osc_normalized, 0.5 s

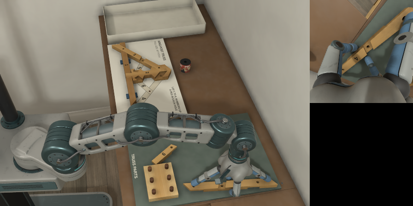R 731 -124 33, 0 0 -100, -2 100 0, 38, tips 0 -29 157, 124 0 138, 0 28 157, -124 0 138. Base. Camera 472 -750 1115, 1 68 -73, 100 -3 -2

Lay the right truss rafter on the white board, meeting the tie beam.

[-0.002, 0.003, -0.016, 0.000, 0.000, 0.000, 0.65, 0.000, 0.032, -0.012, -0.004, 0.000, 0.001, 0.000, -0.051, -0.016, 0.008, 0.000, 0.013, 0.000, 0.000, 0.000]
